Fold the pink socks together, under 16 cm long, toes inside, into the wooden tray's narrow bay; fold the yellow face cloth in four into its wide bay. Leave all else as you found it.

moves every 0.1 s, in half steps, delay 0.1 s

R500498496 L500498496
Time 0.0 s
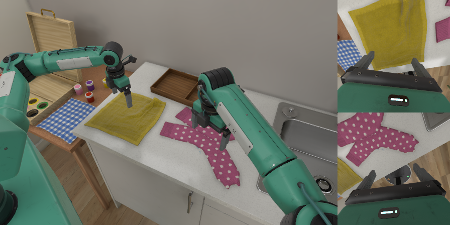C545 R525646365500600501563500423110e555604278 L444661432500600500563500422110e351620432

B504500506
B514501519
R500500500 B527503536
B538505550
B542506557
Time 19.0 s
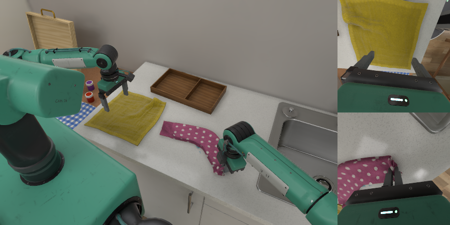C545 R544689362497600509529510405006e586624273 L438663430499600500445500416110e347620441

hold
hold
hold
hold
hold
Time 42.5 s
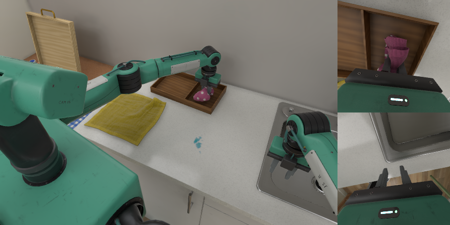C545 R579662341500600500585500447035e583618248 L539685462500600500585500447015e454627423

hold
hold
hold
hold
L496506498498500500530
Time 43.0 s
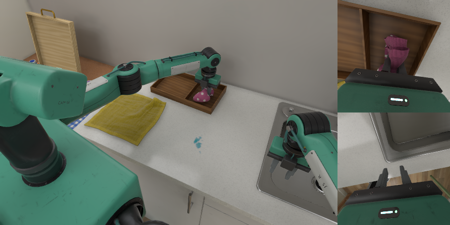C545 R579662341500600500585500447035e583618248 L539685462500600501585501447015e454628422

hold
L496504496500500500500
L494502498
L494502498500500500531
L494502498
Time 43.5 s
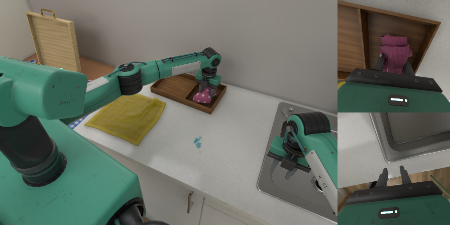C545 R579662341500600500585500447035e583618248 L540686462499600500585501447055e455628422

hold
hold
L494496500
L494484500
L494464498
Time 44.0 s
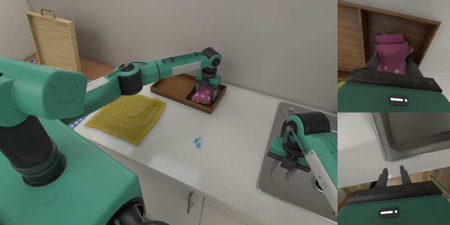C545 R579662341500600500585500447035e583618248 L540685462499600500585501447076e455628421

L494442496
L490432486e488464512
L484434470e470466528
L480446466e466476526
L482466472e480488516
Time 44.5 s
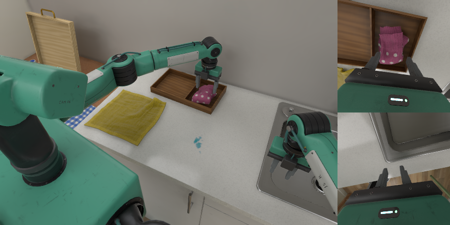C545 R579662341500600500585500447035e583618248 L538671458499600501585501447076e450620426

L488482482e490496506
hold
hold
L496500498
hold
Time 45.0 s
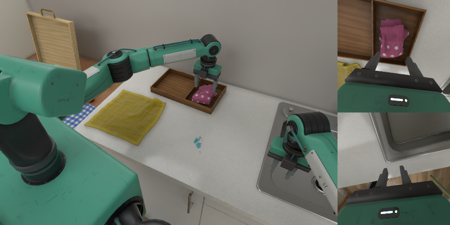C545 R579662341500600500585500447035e583617248 L536668455499600500585501447076e446618430

hold
hold
B500500505
B501500520
B502501537
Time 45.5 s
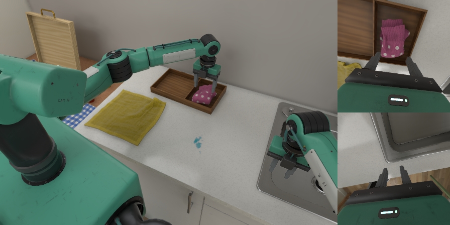C545 R579662343500600500586500448035e583617249 L534667456499600500585501448076e445618430

B502501549
B502501549
L496498498500500498500 B502501540
B501500522
hold
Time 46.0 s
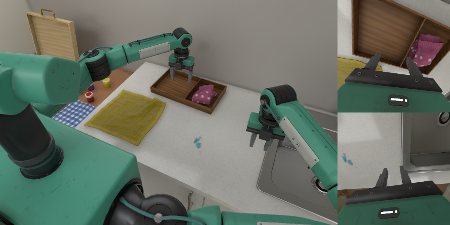C545 R569662368500600500593500462035e589617275 L508668473500600500593500462076e424619433

hold
hold
hold
hold
hold
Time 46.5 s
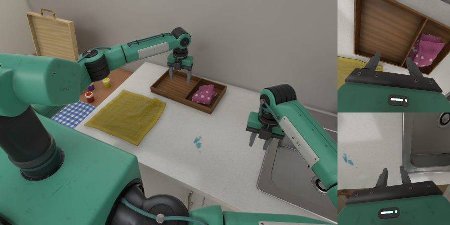C545 R569662368500600500593500463035e589617277 L508668473500600500593500462076e423619432

hold
R482500502500508500500 L482498490500508500500
R462502508500516500500 L464498482500516500496
R438502516500524498500 L442500474500524498500
R422502520500530498500 L428500466500530498496
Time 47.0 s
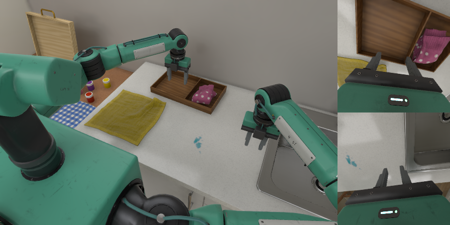C545 R565663369500600500589500455035e590617279 L503668470500600500589501455072e418619435

R414504522500534500500 L420498460500534500500
R414506520500536500500 L418498458500536500497e414502524
R416508520500536500500e498494564 L420500456498536500500
R414506520500536500500 L418500458498536500497
R412504522500538500500 L418498458498538500500
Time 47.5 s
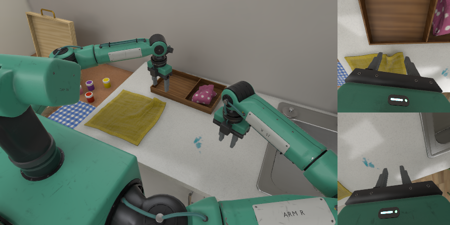C545 R542664375501600500571500429035e590617293 L483668460500600501570500429062e392620442

R412508522500538500500 L418502458498538500497
R414506522500536500500 L420502458500536500500
R414506522500536500500 L418502458500536500497
R414506520500536500500e478498582 L418500458498536500500
R414508520500536500503e474496580 L420500458498536502496
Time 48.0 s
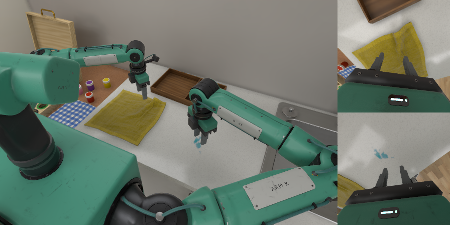C545 R519667381501600500542499409035e586617314 L461669449501600501542501409056e369622443

R416508520502538500500e468498580 L420500458500538502500e428504486
R416506522502538500500e466502580 L420502458500538500497
R414504522502536502500e460498580 L420498458500536500500
R414508520500536500500 L418504456498536502497
R416504520500536500500 L422498460498536500500e428492474
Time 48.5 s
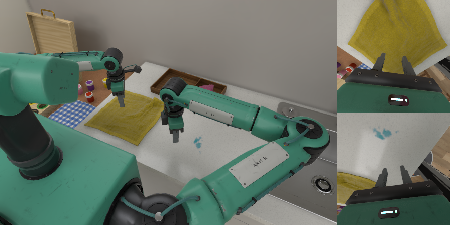C545 R496669386500600500509500400038e577616336 L440670437500600501509501400046e348623438

R416506520500536500500 L422500458500536500497
R416508520500538500500 L422500456500536500500
R416506520502538500500 L422500456500536500497
R418506520502536500500 L424500460500536502500
R424506518502534500500 L428500462500534502500
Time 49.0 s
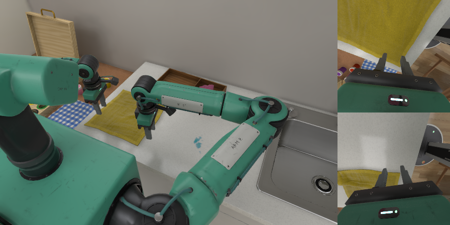C545 R473671392501600500475500403038e561616357 L418671426501600501475501403040e327622429

R440506514500526502500 L442500468498526500500
R458502508500518502500 L460498476498518500500
R480500504502510500500 L482498486500510502500
R496500500502504500500 L496498492500504502497
L502498496500500500497
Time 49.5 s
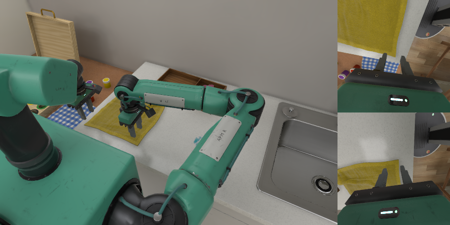C545 R460672395501600500457500410038e549617367 L407671420500600500457500410039e314622419

hold
hold
hold
hold
L502498498
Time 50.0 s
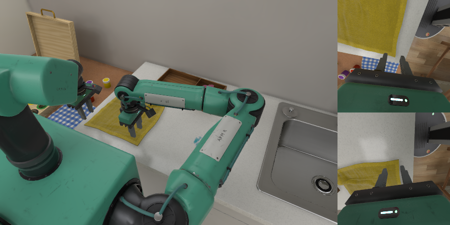C545 R460672395500600500457500410038e549617367 L407671420501600500457500410037e314622419

R502498496 L504498498
L506498498
R502498498
R502498498
hold
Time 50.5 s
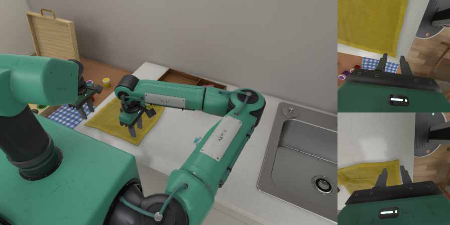C545 R461672395500600500457500410038e549617367 L408671420500600500457500410037e314622420

hold
R498506496 L498506498502502500500
R492516496504500498500 L492518500504506500500
R486534496508500498500 L486534504506510498500
R480550496508502496500 L482548506510512496500
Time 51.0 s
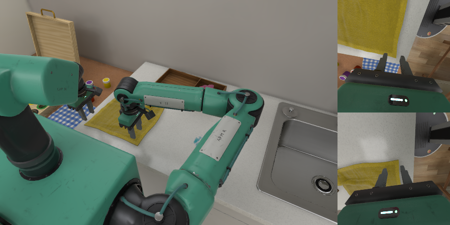C545 R459675395501600502457502410038e549618367 L406674421501600502455502411037e313623419

R484554496506502496500 L486552504508510496500
R492550498504502498500 L492548500504506498500
R500540498 L498538498
R502528496 L502526498
R502514500 L504514502e502498504
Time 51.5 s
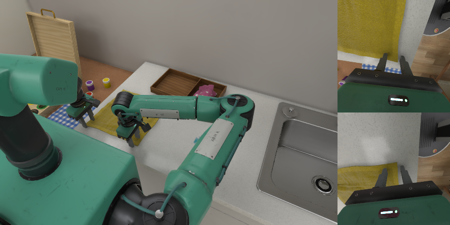C545 R457688395503600506456506410038e545625370 L404687422503600506449506414037e309626415

R504504506502500500487 L506506506502500500488
R508502510 L508500510
R510502512500500500479 L508500510500500500490
R508504512 L508500512500500500490
R508504512498500500493 L510500512500500500490
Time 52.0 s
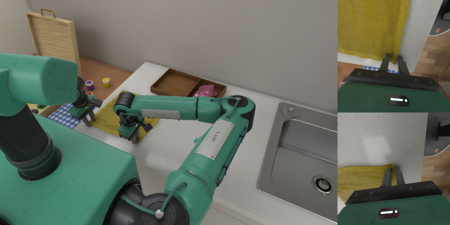C545 R458689397503600507456507410013e546625369 L405689424503600506449507414025e311626416

R506504508500500500494 L506500508500500500490
R504504502 L504498502
hold
L500498498500500500492
L500498498500500500493
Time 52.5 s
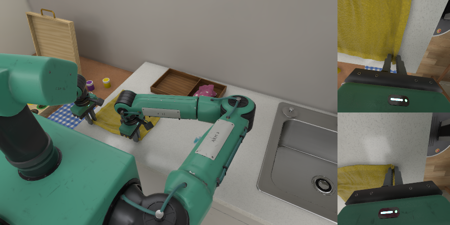C545 R458689399503600507456507410007e546625369 L406688426503600507449507414007e312627417

L500500498500500500495
hold
hold
R504490502496500502500 L502486500496500502500
R508474506490500506500 L506470506492500506500
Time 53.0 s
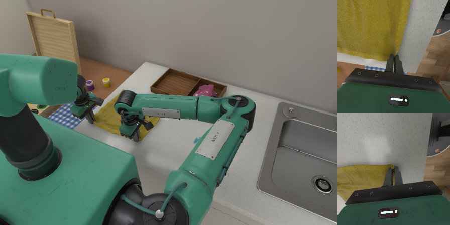C545 R458689399503600506456507410006e546625369 L406688426503600506449507414004e312627417

R512454514486500508500 L512452514488500508500
R518438522486500508500 L518438520484500510500
R522434530486500508500 L522434530484500510500
R528438540486500508500 L526438542486500508500
R534446550488500508500 L534448552488500506500
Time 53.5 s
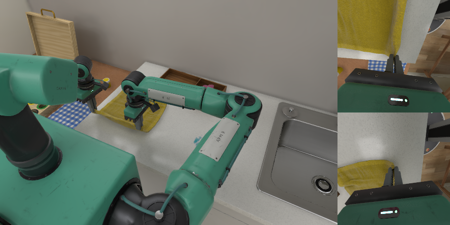C545 R463675406496600494456493410006e548621368 L410674433496600494449492414004e319624423

R538456558490500506500 L538458558490500506500e562484538
R542472564490500506500 L542472564492500506500e568484538
R544484566492500506500 L542484566492500506500
R544500564492500506500 L542498566492500506500
R542512562492500506500 L540510564492500506500
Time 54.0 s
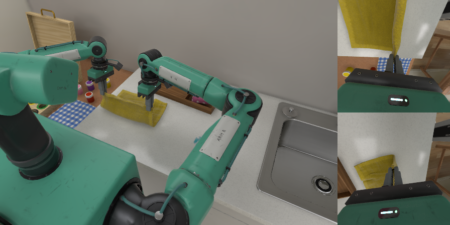C545 R473667423490598484457481412006e547618368 L421666450491598484450481415004e334620433

R538524556492498506500 L536524558492500506500
R534532550492500504500 L532534550492500506500
R528538540492500504500 L528540540492500506500
R524544532494500504500 L522544532492500506500
R518546524494500504500 L516546526494500504500
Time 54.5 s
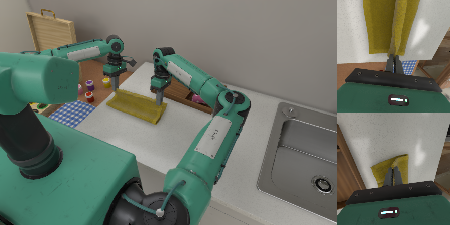C545 R482675438485596475459471414005e542623372 L429674465485596476451472417004e351624439

R514544520494500504500 L512546520494500504500e540514508
R510538514494500504500 L510540512494500504500
R508530508 L508528508
R506516502 L504514502498500502500
hold
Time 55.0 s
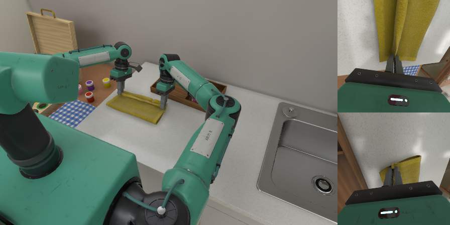C545 R485686443482594470459466415005e536629375 L432685470483594471452466419004e359628441

hold
hold
L500498498
hold
R500498496500500500513 L500498498500500500514
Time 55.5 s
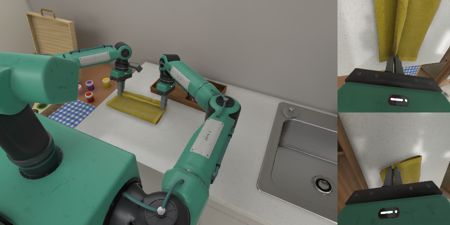C545 R485686443483594471459466415005e536630375 L432685470483594471452466419004e360628441

hold
hold
hold
hold
hold
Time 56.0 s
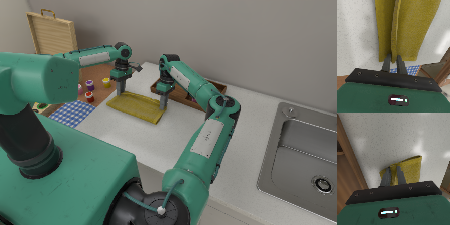C545 R485686443483594471459466415018e536630375 L432685470483594471452466419018e359628441

hold
hold
hold
hold
hold
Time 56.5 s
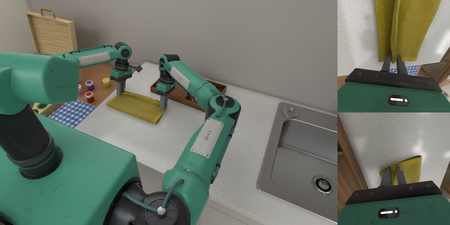C545 R485686443483594471459466415018e536630375 L432685470483594471452466419018e360628441

hold
hold
hold
hold
hold
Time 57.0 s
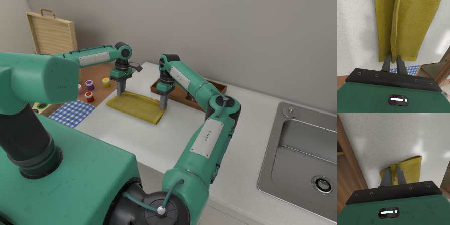C545 R485686443483594471459466415018e536630375 L432685470483594471452466419018e360628441

hold
hold
hold
hold
hold
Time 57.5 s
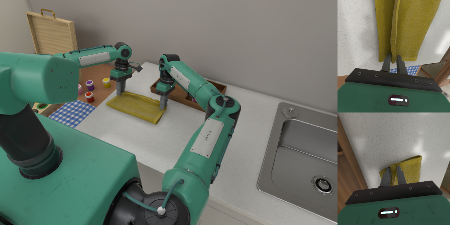C545 R485686443483594471459466415018e536630375 L432685470483594471452466419018e360628441

hold
hold
hold
hold
hold
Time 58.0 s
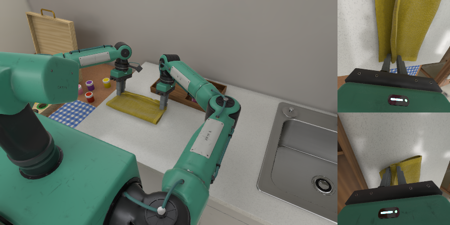C545 R485686443483594471459466415018e536630375 L432685470483594471452466419018e360628441

hold
hold
hold
hold
hold
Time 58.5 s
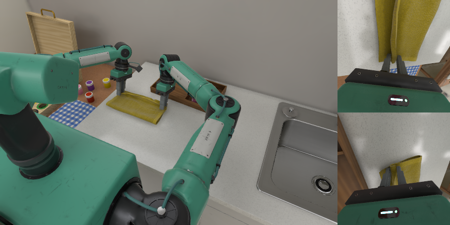C545 R485686443483594471459466415018e536630375 L432685470483594471452466419018e360628441

hold
hold
hold
hold
hold
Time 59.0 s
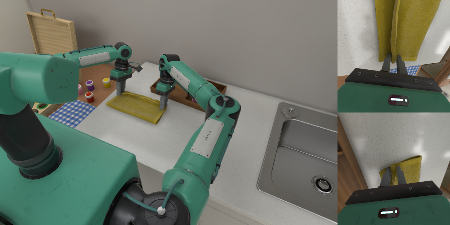C545 R485686443483594471459466415018e536630375 L432685470483594471452466419018e360628441

hold
hold
hold
hold
hold
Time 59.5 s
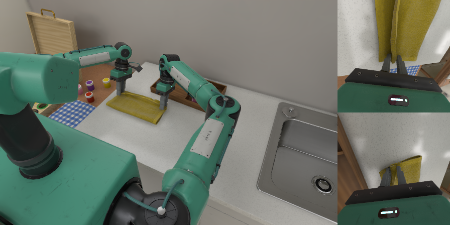C545 R485686443483594471459466415018e536630375 L432685470483594471452466419018e360628441

hold
hold
hold
hold
hold
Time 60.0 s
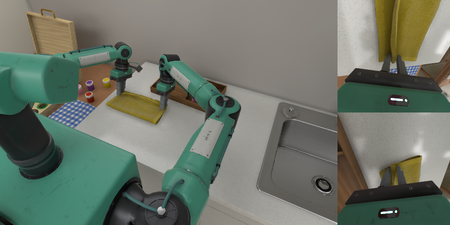C545 R485686443483594471459466415018e536630375 L432685470483594471452466419018e360628441

hold
hold
hold
hold
R504496502502500500500 L506494504504500498500
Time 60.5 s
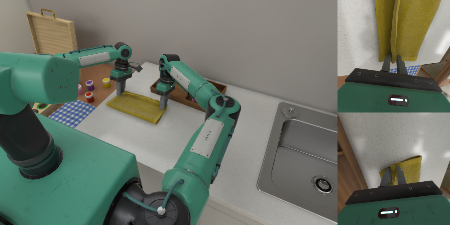C545 R485686443483594471459466415018e536630375 L432685470483594471452466419018e360628441

R510492510506500498500 L512488516508500496500
R516484518510500494500 L518478524514496492500
R522478526514500490500 L520466528520490490500
R526468514516500490500 L516458522520482492500
R532456492516500490500 L508456510518474496500
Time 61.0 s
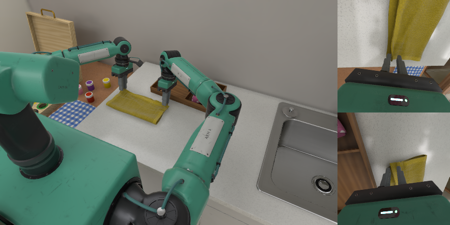C545 R489683448487597478458475413018e536627375 L436680476490598481455478413018e359626441

R536450470514500492503 L502462498514468498503
R536454456510500494500 L498470492510466498500
R538462446508500496507 L496480490508464500500
R540470438506500496500 L494488488506464500500e488492498
R542478432504500496509 L496490486504464500503
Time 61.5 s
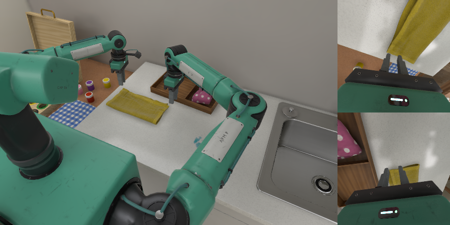C545 R498671438494599490457488411028e550619366 L436672476495599490484489402021e354623440

R542486428504500498500e560488442 L494492486504464500500
R542490426502500500509 L494496486504466500500
R544490426502502498500 L492498486504466500500
R544488426502500498509 L492496486502464500505e486494496
R542488426502500498500 L492498486502464500500
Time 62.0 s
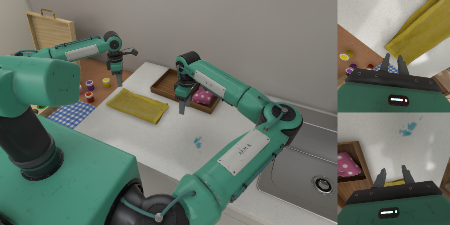C545 R510668420496600493456492410054e567616350 L434672473499600492517493402029e349623439

R542490426502500498508 L494498486504464500500
R544490426 L492498486504464500500
R544490426502500498509 L492496486504464500505
R542490428 L492498486502464502500
R542490428502500498509 L492498486502464502500
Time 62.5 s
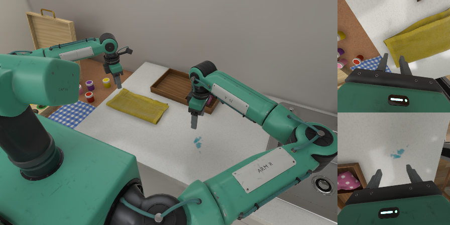C545 R522666400498600496456495410072e580615330 L432671469501600496549495413034e344622437

R542490428 L492498488502466502500
R542490426502500498509 L492498486504466500504
R542488426502500498500 L492498486504464502500
R540488430502500498507e518494416 L490498486502464502500
R536492436502500500500 L490498486502464502500e494492498
